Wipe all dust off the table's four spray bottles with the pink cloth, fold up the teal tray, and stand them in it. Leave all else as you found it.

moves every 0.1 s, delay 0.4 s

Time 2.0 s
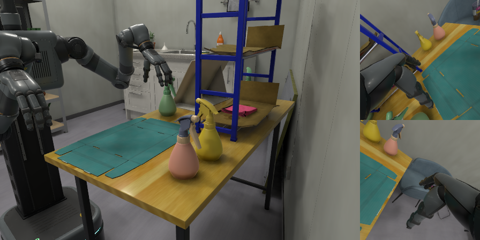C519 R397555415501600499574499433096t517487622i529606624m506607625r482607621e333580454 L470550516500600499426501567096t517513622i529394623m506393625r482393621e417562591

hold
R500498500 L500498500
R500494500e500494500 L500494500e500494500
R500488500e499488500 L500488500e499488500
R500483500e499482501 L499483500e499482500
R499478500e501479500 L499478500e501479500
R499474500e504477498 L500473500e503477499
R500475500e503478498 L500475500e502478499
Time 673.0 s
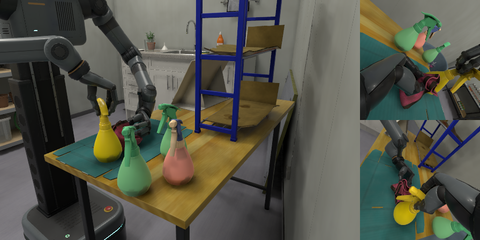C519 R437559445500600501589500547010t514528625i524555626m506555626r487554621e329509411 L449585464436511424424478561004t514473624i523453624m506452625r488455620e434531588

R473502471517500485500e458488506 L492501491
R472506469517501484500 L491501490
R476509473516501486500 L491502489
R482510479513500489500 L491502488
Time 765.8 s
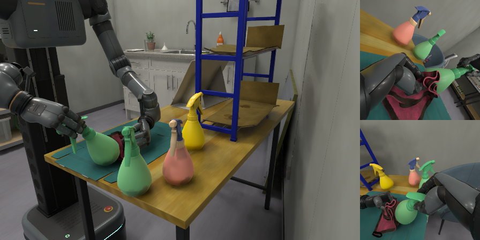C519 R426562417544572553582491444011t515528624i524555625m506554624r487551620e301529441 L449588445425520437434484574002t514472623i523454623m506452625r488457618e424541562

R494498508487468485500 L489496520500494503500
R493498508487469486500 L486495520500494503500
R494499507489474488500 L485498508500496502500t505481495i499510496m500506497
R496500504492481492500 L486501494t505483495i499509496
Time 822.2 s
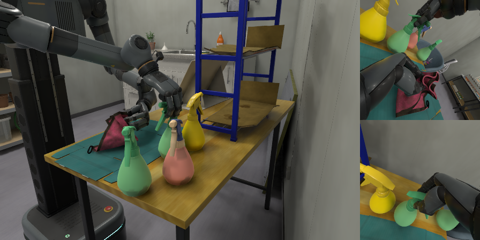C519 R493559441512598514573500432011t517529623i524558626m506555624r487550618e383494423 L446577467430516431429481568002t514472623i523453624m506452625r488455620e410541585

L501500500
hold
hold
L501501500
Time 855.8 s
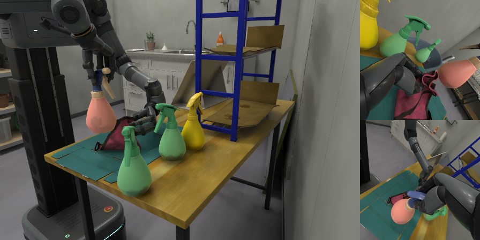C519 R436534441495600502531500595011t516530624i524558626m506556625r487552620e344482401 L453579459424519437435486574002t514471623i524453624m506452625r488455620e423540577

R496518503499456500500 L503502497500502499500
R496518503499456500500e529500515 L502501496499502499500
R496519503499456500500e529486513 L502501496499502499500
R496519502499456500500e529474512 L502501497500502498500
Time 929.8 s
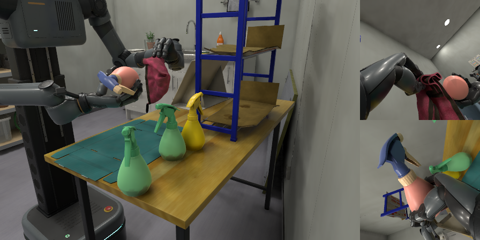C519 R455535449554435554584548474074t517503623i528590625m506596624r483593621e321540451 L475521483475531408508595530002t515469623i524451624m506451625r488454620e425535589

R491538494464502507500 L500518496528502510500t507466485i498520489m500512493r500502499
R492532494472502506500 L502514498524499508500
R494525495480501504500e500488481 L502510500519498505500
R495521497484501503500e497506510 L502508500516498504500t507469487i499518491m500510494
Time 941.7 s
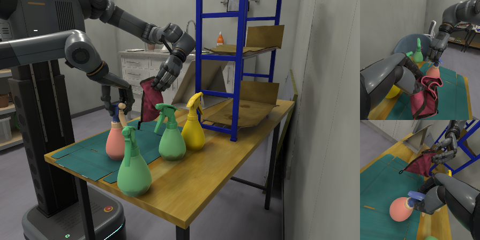C519 R447559444500600501570500572015t517528624i525561624m506558625r486558621e344515415 L473546480437577488482500598002t513471623i523454623m506452625r488454620e460504589

R500478499500501501500i498479491m500488494 L492515499503488506500
R499468495503503507500 L488523498504482510500
R499462491506505514500 L485528497504478513500
R498460487503509516500 L482532494502477516500t506482495i499509496
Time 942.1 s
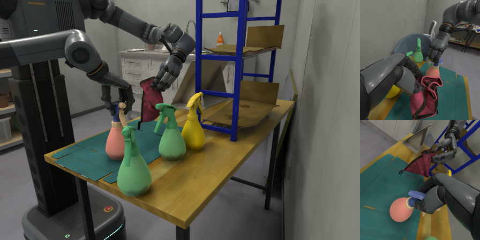C519 R447557444500600501570500572011t517532624i525560625m506559625r487557621e344514415 L473548480436576486478499598002t513471623i523454623m506452625r488454620e459505590

R497461486498513514500 L481533491499477517500t506483495
R498461486497517509500 L479533488495479518500t506482495
R499462487498521503500 L477530485491481518500t506478493i499511495m500508496r500501500
R499465487497523496500 L477528482487484517500t507475491i499513493m500509495
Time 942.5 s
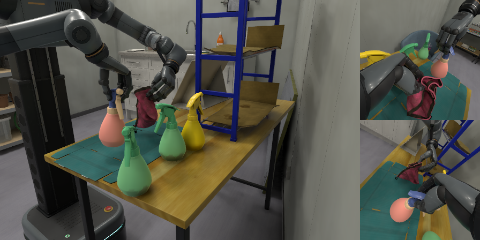C519 R446542441484599506575508566011t517532624i525560625m506559625r487557621e349507412 L467559477429564470452488587002t513471623i523454623m506452625r488454620e454509594

R499468489495523490500 L477526481485487517500t507472489i499515492m500510494r500502499
R500477494493518487500 L481521483487490514500t508469488i499517492m500511494r500502499
R500486499493511487500 L485515486489492510500t508467485i498519490m500512493r500502499
R500493502495505491500 L492509492494495505500
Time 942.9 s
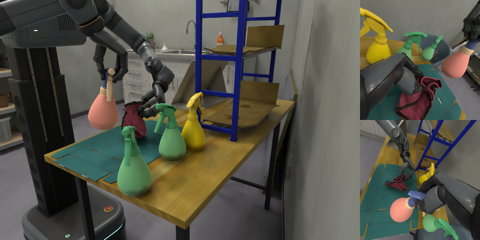C519 R445528436479598507588515544011t517532624i525560625m506559625r487557621e350502409 L459570471427542447436482574001t512470623i523454623m506451625r488455620e446518595

R500498501 Lt508469487i499517491
L501500501500500500500t507473490i499515493m500511495
Lt506480494i499511495m500508496r500498501
L500500500t506485496i499508496m500507496
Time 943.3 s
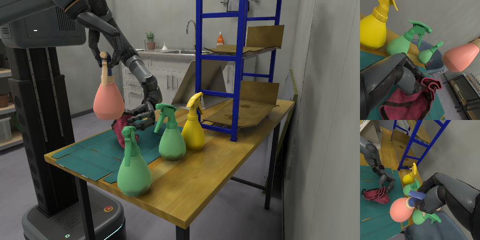C519 R446519434500600501598500522011t517532624i525560625m506559625r487557621e340502407 L451577463430517431429482568000t512469622i523454623m506451625r488457619e430533588

hold
hold
Lm500507497
hold
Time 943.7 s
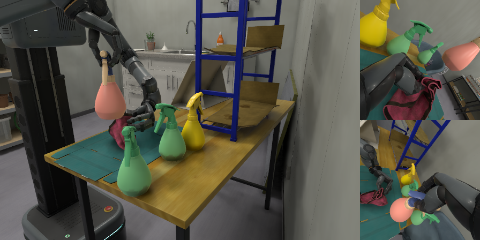C519 R446519434500600500598500522011t517532624i525560625m506559625r487557621e340502407 L452577464430517431429482568001t512470623i523454623m506451625r488456619e429533588

R497501499501500499500 L499500500
R490503497504501497500 L498501499
R481509494507501493500 L497503499
R471519491511501490500 L497503499
R466530490513501489500 L497502498
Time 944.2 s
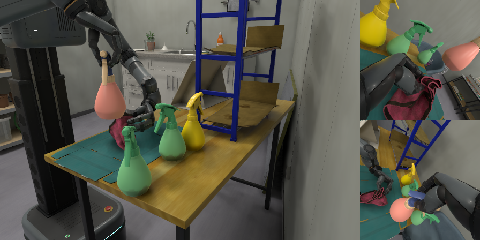C519 R446519433500600501598499522011t517532624i525560625m506559625r487557621e339502407 L452577464430517431429482568001t513470623i523453624m506451625r488455620e429533588

R465539489513501488500 L497502498
R466548490513502488500 L498502499
R466556490514502488500i498478490 L498503499
R469555491512501490500 L498503499
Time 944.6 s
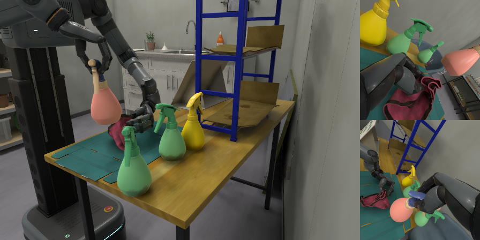C519 R437525431511598513597486520011t517532624i525560625m506559625r487557621e326506409 L451578463430517431429482568001t513470623i523453624m506451625r488455620e429534587

R476546493509501492500 L498502499
R484534495507501495500 L498502499
R490524495505500497500 L498503499
R495515496503500498500 L498503499500499501500
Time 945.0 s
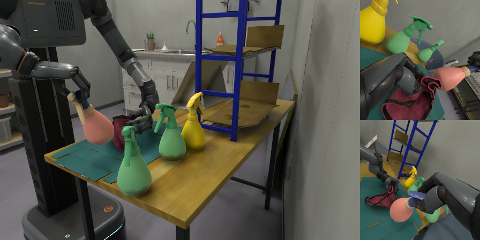C519 R422549427530589534592464512011t517532624i525560624m506559625r487557621e298513425 L449579462430517431429482568001t513470623i523453624m506451625r488455620e428535586

R498511498501500499500 L498503499
R499509500 L495505497
R500507502 L491509492
R501507502 L488511488
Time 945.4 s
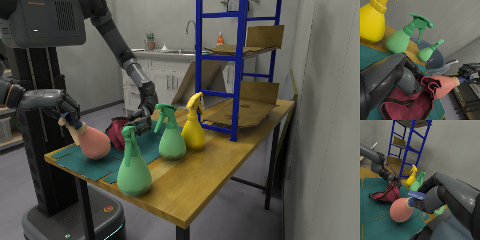C519 R417559425536584540590457508011t517532624i525560624m506559625r487557621e295517430 L449580462430517431429482568001t513470623i523453624m506451625r488455620e428535586

R501507501 L487508486t506483495i499510496e500504490
R501507501 L487505486t506480494i499512495m500509496
L488503487
L489502488t505484496i499508497m500507497
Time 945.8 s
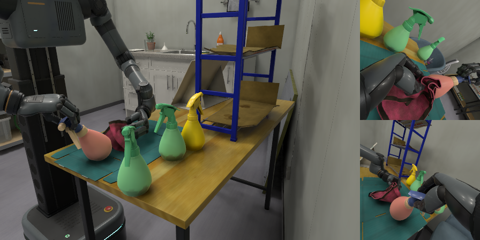C519 R417562425537584540590456508011t517532624i525560624m506559624r487557621e296519432 L445584459430516430428482567001t513470623i523453624m506451626r488455620e425537583

L491502490m500506496
R500503501 L493502493
Lt506480494i499510496m500507496
Lt506477492i499512494m500508496
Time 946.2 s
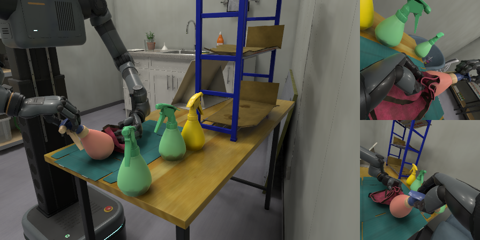C519 R417563425537583541589456508011t516532624i525559624m506558624r487557621e296520432 L440585453430516430428482567001t513471623i523454623m506452626r488455620e425538579

Lt507473490i499514493m500509495r500501500
Lt507470489i499516492m500510495r500501499
Lt507469487i499517491m500510494r500501499
hold
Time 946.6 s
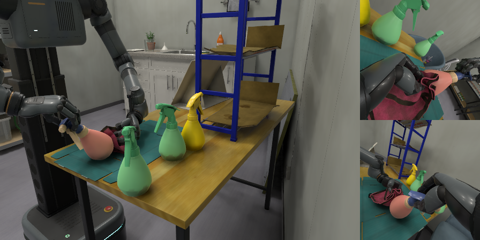C519 R417562425537583541589456508011t516532624i525559624m506558624r487557621e296520432 L439586452430517430428482567001t513471623i523454623m506452625r488455620e425538579

Lt508466486i499518490m500511494
R501506502
hold
R500506502
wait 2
R501506502
L494501501499498501500
L490502507499494504500
